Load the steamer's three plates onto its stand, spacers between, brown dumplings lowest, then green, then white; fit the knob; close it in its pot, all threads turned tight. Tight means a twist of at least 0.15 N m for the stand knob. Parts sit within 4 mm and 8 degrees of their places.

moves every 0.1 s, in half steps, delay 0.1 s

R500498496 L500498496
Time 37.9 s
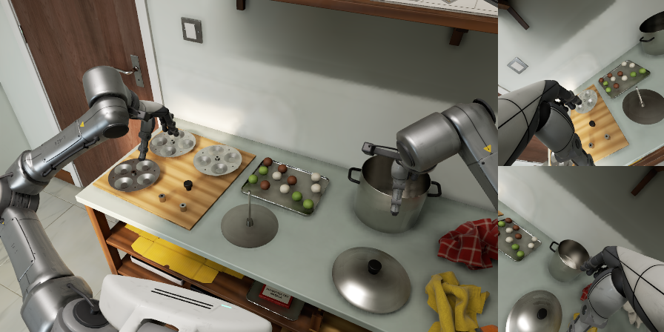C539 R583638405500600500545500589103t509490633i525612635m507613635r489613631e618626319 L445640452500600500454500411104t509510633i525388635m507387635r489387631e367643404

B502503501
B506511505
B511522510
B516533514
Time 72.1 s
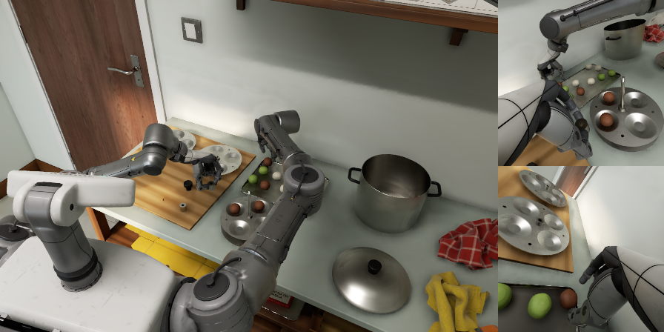C539 R521717538508600505450500586030t513519634i516583636m507547580r489544571e536659427 L476697474523594476427500431007t517466622i519434624m507452568r489454560e364692463

L587454468500482500500
L573462472502484500500
L552472479502488498500
L529482487
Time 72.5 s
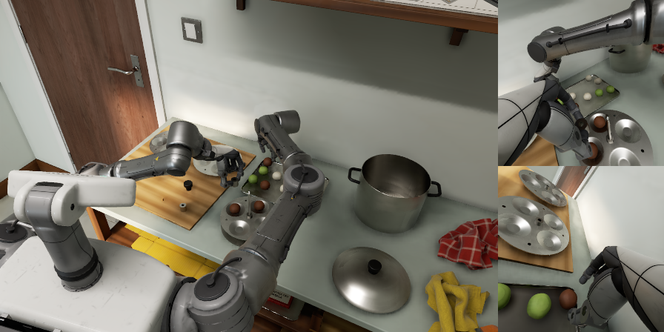C539 R521717538508600505450500586030t513519634i516583636m507547580r489544571e536659427 L494688468526594479437500422007t517466622i519434624m507452568r489454560e388686466

L510492495
L500496498
hold
hold
hold
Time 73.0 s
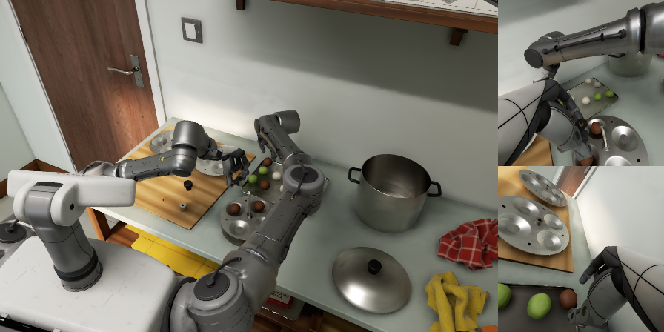C539 R521717538508600505450500586030t513519634i516583636m507547580r489544571e536659427 L496687467526594479437500422007t517466622i519434624m507452568r489454560e390685466

hold
R497496494 L496498498
hold
hold
hold
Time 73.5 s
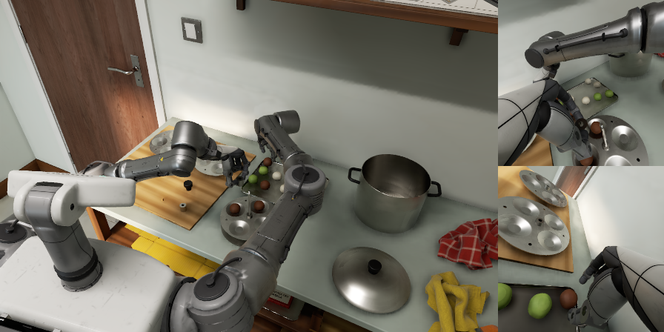C539 R521717538508600505450500586030t513519634i516583636m507547580r489544571e536658427 L496687467526594479437500422007t517466622i519434624m507452568r489454560e390685466

L513500487
L528502476
L533502473
L526502478
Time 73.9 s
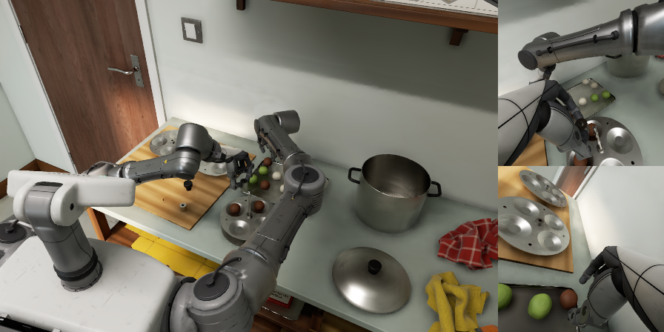C539 R521717538508600505450500586030t513519634i516583636m507547580r489544571e536658427 L500688465526594479437500422007t517466622i519434624m507452568r489454560e393685465

L515506487
R496498496 L505508492
L498512496
L496514498
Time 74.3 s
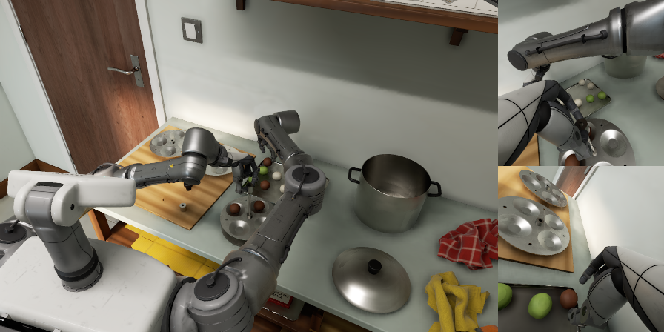C539 R521717537508600505450500586030t513519634i516583636m507547580r489544571e536659426 L503690462526594479437500422007t517466622i519434624m507452568r489454560e396686464

L498518500
L498518500
L498510498
hold
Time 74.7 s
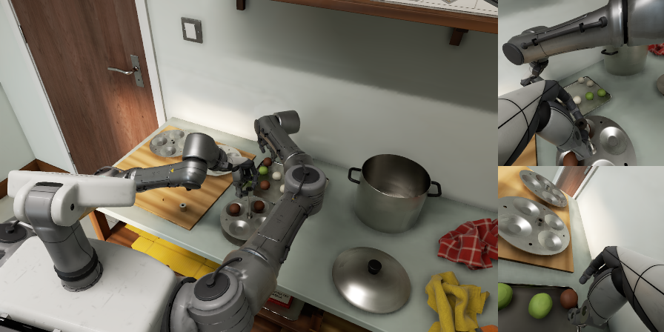C539 R521717537508600505450500586030t513519634i516583636m507547580r489544571e537659426 L503694462526594479437500422007t517466622i519434624m507452568r489454560e395689463

hold
L498516498
L498538498
L498560500
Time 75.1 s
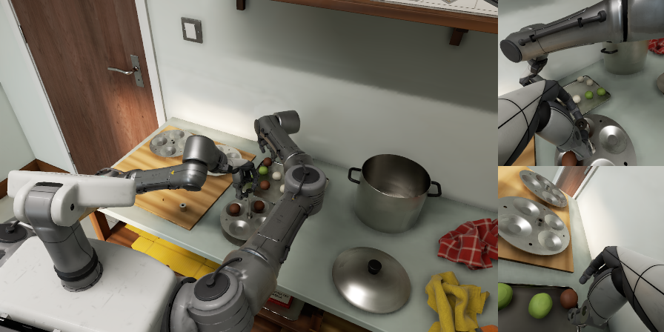C539 R521717537508600505450500586030t513519634i516583636m507547580r489544571e537659426 L503698462526594479437500422007t517466622i519434624m507452568r489454560e395691462

L496572500
L496566498
L498554498
L498538498
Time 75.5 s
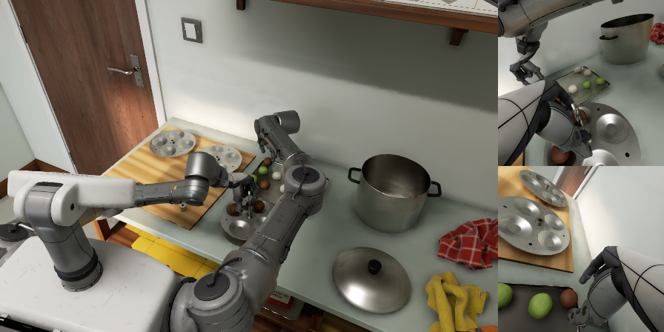C539 R521717537508600505450500586030t513519634i516583636m507547580r489544571e536659426 L503712462526594479437500422007t517466622i519434624m507452568r489454560e392700459

L498524498
L498510498
hold
hold
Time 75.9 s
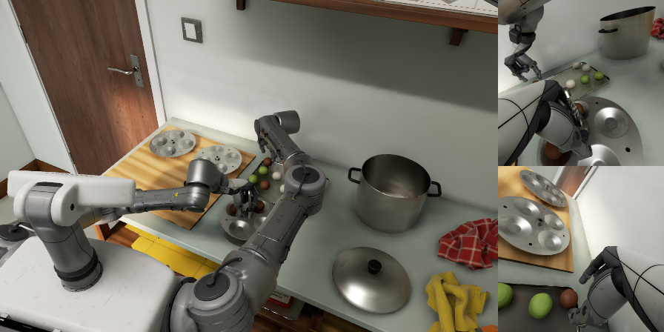C539 R521717537508600505450500586030t513519634i516583636m507547580r489544571e537659426 L503715462526594479437500422007t517466622i519434624m507452568r489454560e391702458

hold
R496514496t500503500i500495500 Lt501495498i500505498
R496530498t501505500i501493500 Lt500499500i500501500
R498530498i501493500 L498498500t500501500i500499500
R498518498t501504500i500493500 L498496500
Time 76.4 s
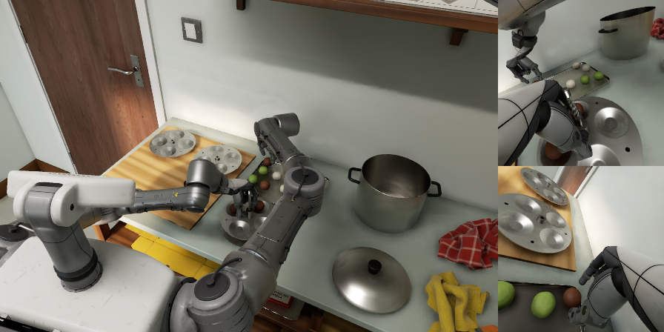C539 R520721538508600505450500586024t514522634i516578636m507547580r489544571e535661427 L503715462526594479437500422008t517467622i518433624m507452568r489454560e391702458

R498508496t501504500i500494499 L494484501t500501500i500499500
Ri500493499 L487472507t500501500
Rt501504500i500494500 L470472523502498500500t499505500i499495500m500500501r500500501
Rt500502499i500497499 L452478542500496500500t499506500i499493499m500501506r500502505
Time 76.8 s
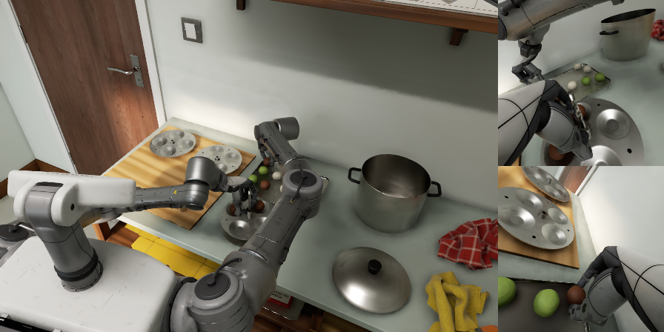C539 R521723538508600505450500586018t514525634i517571635m507547580r489544571e535662427 L501712464527594480437501422010t517468622i519432624m507452568r489454560e389700459

R496496496t500504499i500497499m500500497r500500498 L442488563500494500500t499504500m500500506r500503507e445484513
R496492496t501507499i501495499r500500497 L437498579500490500500m500500507r500502507
R496482496t501507499m500500496r500500497 L434504587500488500500m500500506r500500506
R497470492t500506499m500500497r500500497 L434506589500488500500m500500505
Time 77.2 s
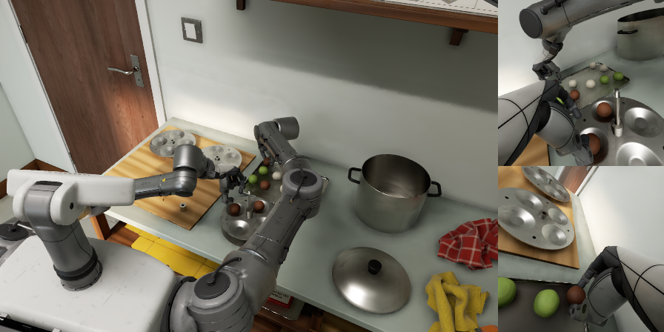C539 R520722537508600505450500586016t515526634i517571636m507547578r489544569e536661427 L489710478528594481442501418018t516473622i518425623m507453576r489457568e376698461

R491452471500492500500 L434504589500486500500
R485438446500486500500 L434504587500486500500r500500501
R478432426500480500500t500505499i500494498m500500498r500501499 L436504587502486500500m500500501
R474430413500478500500e567460450 L436504589502486500500
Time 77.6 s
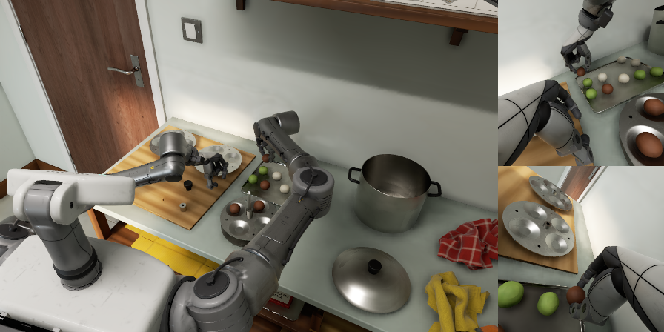C539 R518712530509599506444500583016t515527634i517570636m507547575r489544566e547655419 L475712498529594484450500413018t516473622i518425623m507453580r489456571e366696461

R472430409498476502500e557460451 L436506589500486500500
R472428409498474502500e548462452 L434506591500486500500
R470430411498474502500e540464455 L434506589502486500500
R470430409498474502500 L434506589502486500500
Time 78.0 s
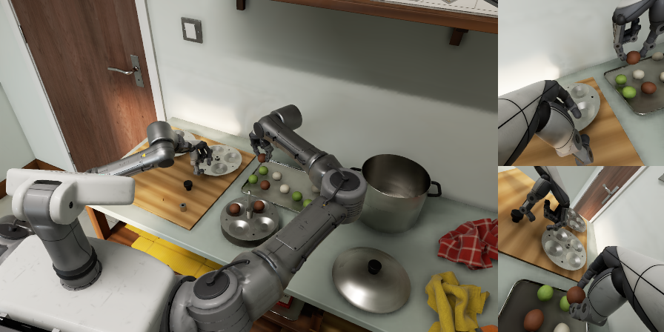C539 R513700514508599508432500573015t515527634i516569635m507547574r489545566e557648410 L463713515531594486458500409018t516473622i518425623m507453580r489456571e360694461

R470436405498474502500 L434504589502486500500
R469446401498472500500 L434504589500486500500e491478507
R467462397496472500500 L436504589502486500500e497474510
R467474393496470502500 L436504589502484500500
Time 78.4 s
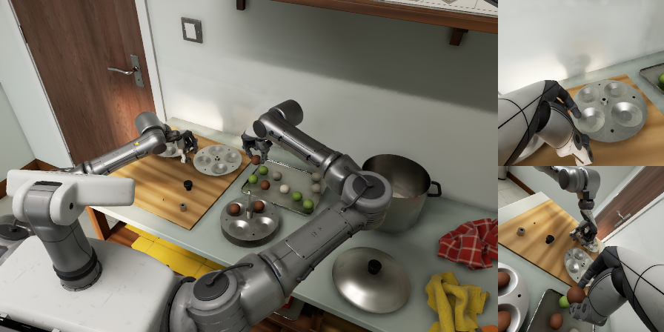C539 R506686492507599510418500557015t515527634i516569635m507547574r489545566e568640396 L447715537532594489468500405018t516473622i518425623m507453580r489456571e356689463

R466486389498468502500 L434506589502484500500
R466496389498468502500e524492454 L436504587502486500500
R466502389498470502500 L438504585502486500500
R467510393498470502500 L443504579502486500500
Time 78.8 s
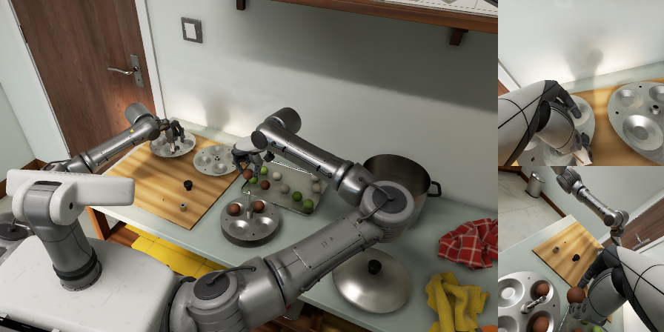C539 R500684472505599510408500540015t515527634i516569635m507547574r489545566e573639387 L435716554533594492477500403018t516473622i518425623m507453580r489456571e357685465

R472538407496474500500t500505499i501496499 L457502558502490500500
R476568426496478500500t500505499 L472500540502494502500
R486594457t499505499 L486500519502496502500
R495604484498496502500t499505499e504550502
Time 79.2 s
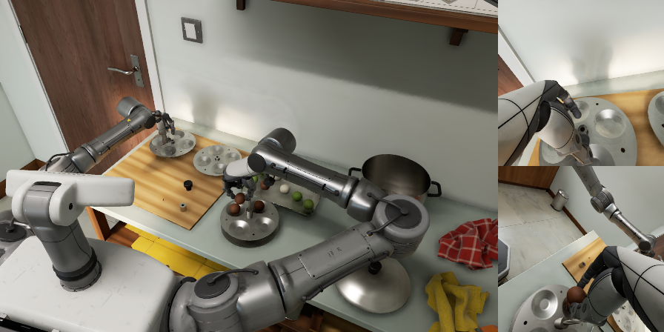C539 R494694451503599510402501521015t515527634i517569635m507547574r489545566e577644379 L425717569533594494484499401018t516473622i518425623m507453580r489456571e364680467

R499596494t499505499 L500500498
R498580498t499505499
R498554498t499505499
R498532496t499505499
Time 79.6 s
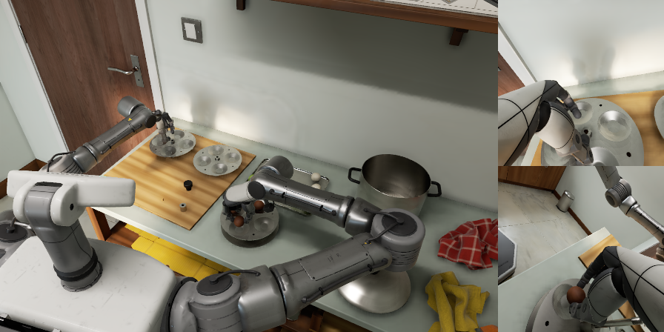C539 R494714450502600509402500520015t515527634i517569635m507547574r489545566e577653380 L425717569533594495485500401018t516473622i518425623m507453580r489456571e363680467

R498512498t499505499
Rt499505499
Rt499505499
R498498498t499505499
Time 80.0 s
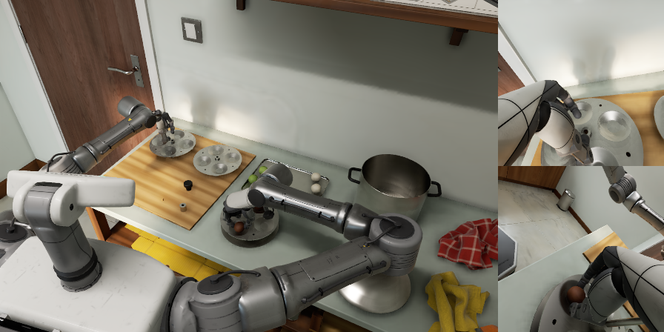C539 R494717450502600509402500520015t515527634i517569635m507547573r489545566e577654380 L425717569533594495485500401018t516473622i518425623m507453580r489456571e363680467

Rt499505499
Rt499505499
R500498500t499505499 L500496496
R500500500t499505499
Rt499505499
Rt499505499
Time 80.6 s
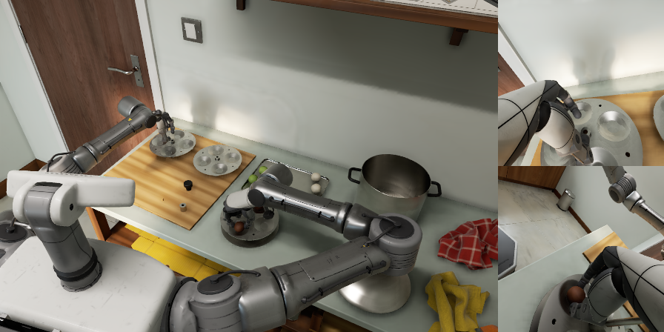C539 R494717450502600509402500520015t515527634i517569635m507547574r489545566e577654380 L425717569533594495485500401018t516473622i518425623m507453580r489456571e363680467

Rt499505499
Rt499505499
Rt500502500i500498500
Rt500499500i500499500
Ri500501500
hold
Rt500499500i500502500
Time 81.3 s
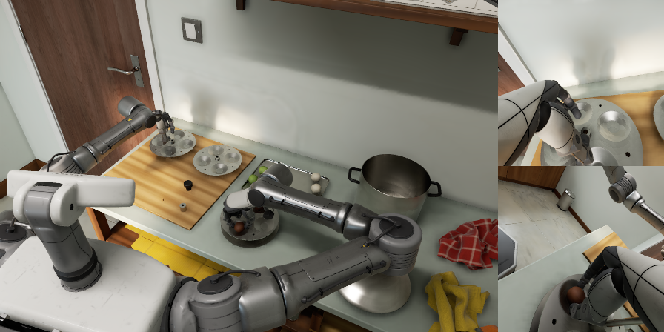C539 R494717450502600509402500520017t514526634i517570635m507547573r489545566e577654380 L425717569533594495485500401018t516473622i518425623m507453580r489456571e363680467

hold
Rt499496500i500505500
Rt499492500i500510500m500500502r500499503
Rt499493500i500510500m500500505r500499504
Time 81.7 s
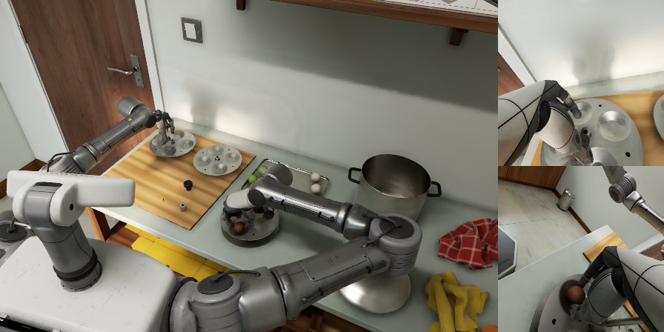C539 R494717450502600509402500520021t514523634i517574635m507547573r489545566e577654380 L425717569533594495485500401018t516473622i518425623m507453580r489456571e363680467

Rt499497500m499500505r500499504
Ri499503500m499500504
Rt500501500r500500502
hold
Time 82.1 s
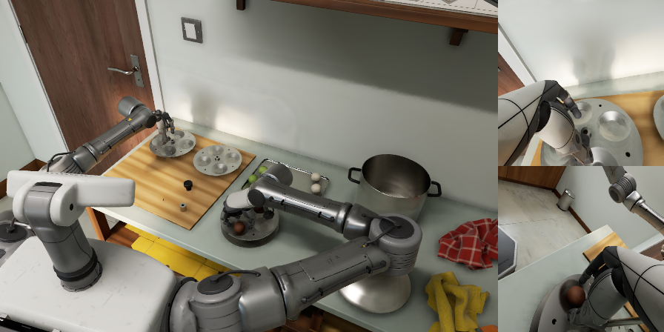C539 R494717450502600509402500520030t513519634i516583635m506547579r489544571e577654380 L425717569533594495485500401018t516473622i518425623m507453580r489456571e363680467

Rm500500501
R498490498
R498476498
R502454502500502500500
R505432510500508500500
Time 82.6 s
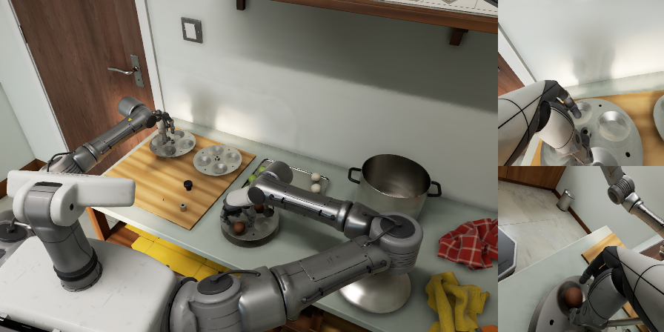C539 R494714450502600509402500520030t513519634i516583635m506547580r489544571e577653380 L425717569533594495485500401018t516473622i518425623m507453580r489456571e363680467

R508414519498514500500
R510402527496518502500e493452509
R513404535494524501500e491452513
R518412544494530501500e489456515
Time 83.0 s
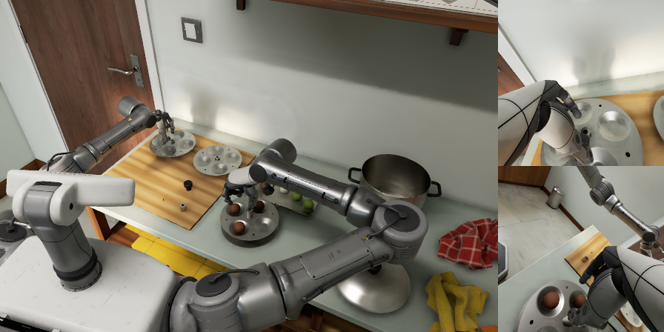C539 R496695455502600507405500531030t513519634i516583635m506547580r489544571e577644380 L425717569533594495485500401018t516473622i518425623m507453580r489456571e363680467

R520436550494534503500
R521462554496536504500
R523484554496536504500
R525496554496536504500
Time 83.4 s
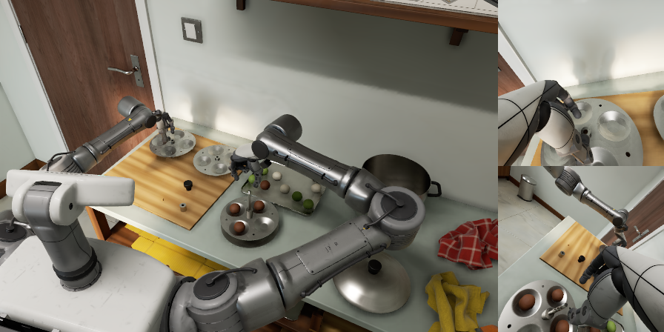C539 R501684466501600502416500554030t513519634i516583635m506547580r489544571e575637383 L425717569533594495485500401018t516473622i518425623m507453580r489456571e364680467

R523508554496536504500
R521520554496536504500
R523534552498536504500
R523546552498538504500
